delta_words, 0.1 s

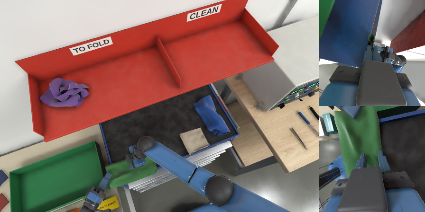R -164 973 165, -42 89 -17, -37 0 93, 36. L -262 964 103, 43 14 89, 6 -99 13, 5. Base. Camera 991, -2 90 44, 100 2 0

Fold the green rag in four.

R down 1 tipaway 0 open 1 L right 0 tipaway 0 close 3 B500500500
